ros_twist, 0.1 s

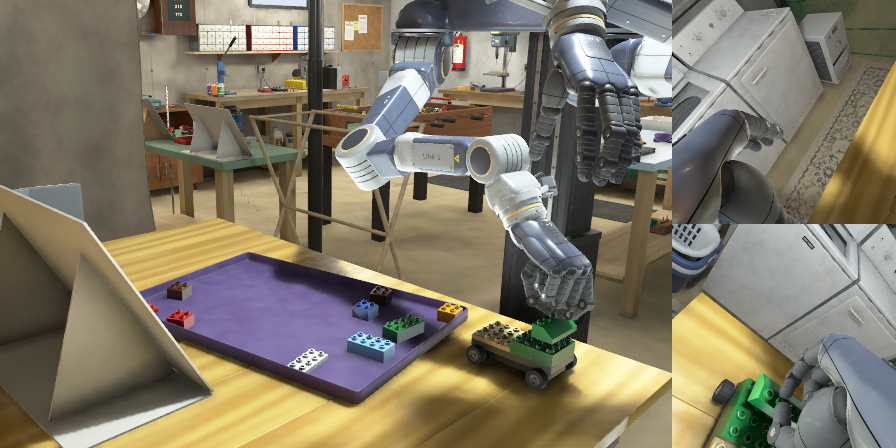R 291 329 1055, 11 2 -99, -13 99 1, 0, tips 17 35 106, 19 54 108, 6 45 63, -10 42 56, -22 42 51. L 406 402 1299, 15 -7 -99, -39 -92 1, 96, tips 15 12 123, 21 -106 124, 4 -106 125, -13 -107 122, -28 -104 102. Base. Camera 1008 854 1426, -54 -80 -27, -83 56 1

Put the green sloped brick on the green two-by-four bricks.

right_twist: {linear: {x: -0.005, y: 0.001, z: -0.004}, angular: {x: 0.00, y: 0.00, z: 0.00}}
right_gripper: {position: 0.000}
right_thumb: {thumb_x: 0.000, thumb_y: 0.000, thumb_z: 0.000}
right_index: {index_x: 0.000, index_y: 0.000, index_z: 0.000}
right_middle: {middle_x: 0.000, middle_y: 0.000, middle_z: 0.000}
right_ring: {ring_x: 0.000, ring_y: 0.000, ring_z: 0.000}
right_little: {little_x: 0.000, little_y: 0.000, little_z: 0.000}
left_twist: {linear: {x: 0.000, y: 0.000, z: 0.000}, angular: {x: 0.00, y: 0.00, z: 0.00}}
left_gripper: {position: 0.096}
left_thumb: {thumb_x: 0.000, thumb_y: 0.000, thumb_z: 0.000}
left_index: {index_x: 0.000, index_y: 0.000, index_z: 0.000}
left_middle: {middle_x: 0.000, middle_y: 0.000, middle_z: 0.000}
left_ring: {ring_x: 0.000, ring_y: 0.000, ring_z: 0.000}
left_little: {little_x: 0.000, little_y: 0.000, little_z: 0.000}
cmd_vel: {linear: {x: 0.000, y: 0.000}, angular: {z: 0.00}}
